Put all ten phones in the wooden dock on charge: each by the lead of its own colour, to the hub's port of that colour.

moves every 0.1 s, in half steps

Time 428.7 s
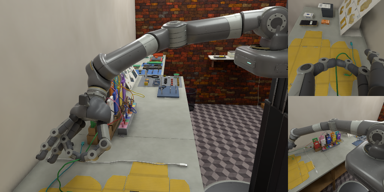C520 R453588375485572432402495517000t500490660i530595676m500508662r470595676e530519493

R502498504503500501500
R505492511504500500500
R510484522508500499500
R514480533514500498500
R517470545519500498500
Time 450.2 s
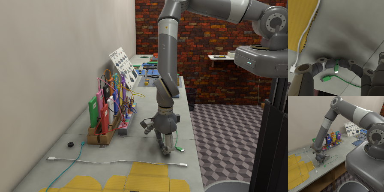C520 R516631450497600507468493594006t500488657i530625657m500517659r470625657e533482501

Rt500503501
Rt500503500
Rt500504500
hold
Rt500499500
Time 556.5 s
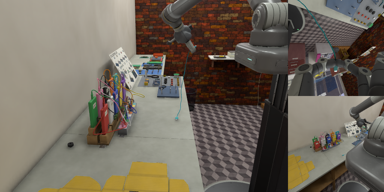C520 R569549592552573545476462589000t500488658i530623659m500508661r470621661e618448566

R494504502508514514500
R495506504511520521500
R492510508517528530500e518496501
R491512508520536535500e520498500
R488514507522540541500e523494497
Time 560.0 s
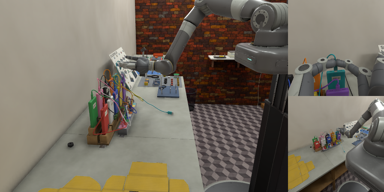C520 R460567577402496518518508598000t500488658i530623658m500508661r470621661e581486571

R460510509
R475508507e478512490
R485506505500500500500e486506493
Re495504498
R499500503
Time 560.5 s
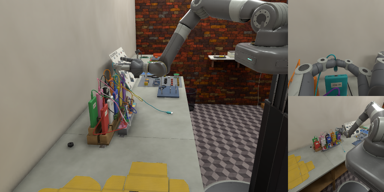C520 R454569578402496518517508598000t500488658i530623658m500508661r470621661e576490569

hold
hold
hold
R500502500
R502508499
R502510499
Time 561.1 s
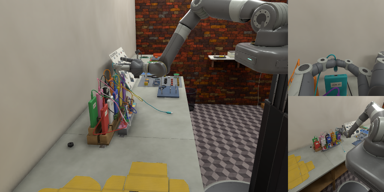C520 R454570578402496518518508598000t500488658i530623658m500508661r470621661e576490569

R500510500501502502500
R500510500
R500510500
R498508501
R497508499
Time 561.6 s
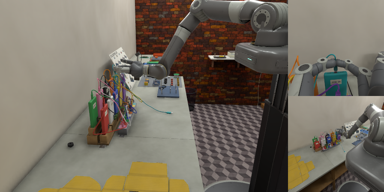C520 R454573578402495519518508598000t500488658i530623658m500508661r470621661e575494569

R497508499
R497508499
R500510500
R500514500
R500516500
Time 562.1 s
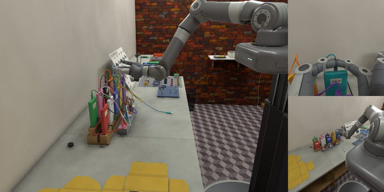C520 R453574578402494519518507598000t500488658i530623658m500507661r470621661e575495569

R500518500
R502522499
R500520500
R502520499
hold
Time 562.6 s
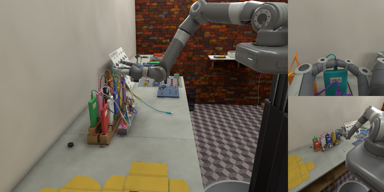C520 R453575578402494519518507598000t500488658i530623658m500508661r470621661e575497569

Ri500505496r500504496
R498502501500500500500
R499502498499500498500i500503497r500505496
hold
Ri500499501
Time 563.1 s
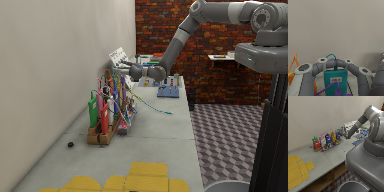C520 R453575578402495519518507598000t500488658i530627654m500508661r470624658e575496569

Ri500499501
hold
hold
hold
hold
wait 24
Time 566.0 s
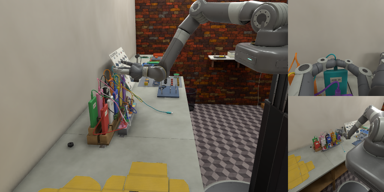C520 R453575578402494519518507598000t500488658i530626655m500508661r470626656e575496569

hold
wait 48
Rt500498500i500498502m500503499r500499501
R501502497t500492500m500511499
Rt500490501m500513499
Rt500492500m500512499
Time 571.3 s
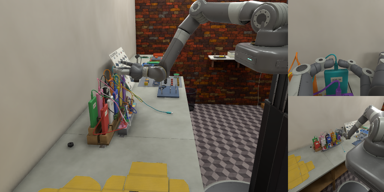C520 R453575578402495519518507598012t500482658i530625657m500517660r470625657e575496569

Rt500497500m500504500
Rm500499501
Rt500501500m500497501
R500498500
R502496499
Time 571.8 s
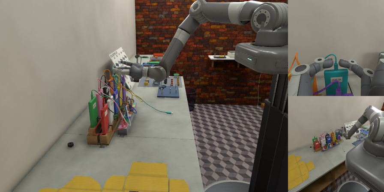C520 R453575578402495519518507598014t500481658i530625657m500518660r470625657e575496569

R510494498m500499500
R520494496
R536488493
R553482492
R571474489
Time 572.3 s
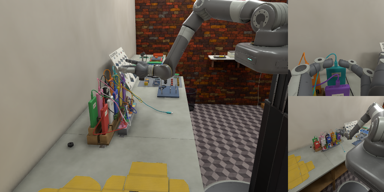C520 R463572576402495519519507598013t500481658i530625657m500517660r470625657e580492572

R586472487499500498500
R588472486504500494500e548442510
R580478483510500487500
R563490479516504476500
R546500476522506464500
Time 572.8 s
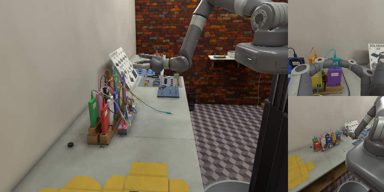C520 R484567571403508522522496598013t500481658i530625657m500517660r470625657e591475573

R534506472526510454500
R527512471528514449500
R526518469525518448500
R527520467523522447500e434416398
R531524467516524447500e434426391
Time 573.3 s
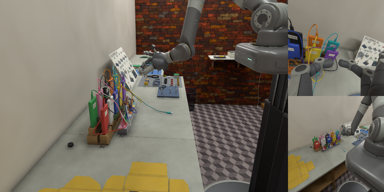C520 R493572564420543541526463589013t500481658i530625657m500517660r470625657e579451553

R535526465510526448500e441442395
R540532467503528451500
R544536466495530452500
R550542465486532454500
R558548462477532456500
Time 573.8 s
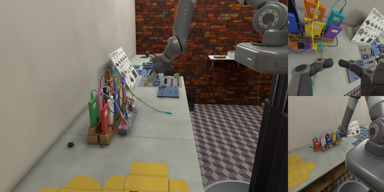C520 R507583555459573555530454584013t500481658i530625657m500517660r470625657e567439529

R561552465469528459500e488490466
R561554469463524464500e496498491
R556554474459522472500e502506510
R550550474459516476500e507514532
R548550479460512478500e516524558
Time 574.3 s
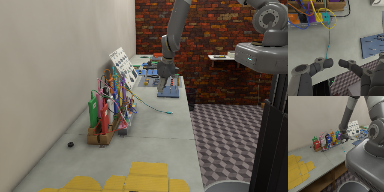C520 R524597547492595530536475590013t500481658i530625657m500517660r470625657e566440528

R541558480460510483500
R534570477463510485500
R519572479474506490500
R505566482484502494500
R497546488492502497500
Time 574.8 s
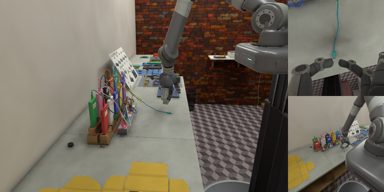C520 R530615542503600506539493592013t500481658i530625657m500517660r470625657e567455546

R498528494
R500514500
hold
hold
R494512502501496502500
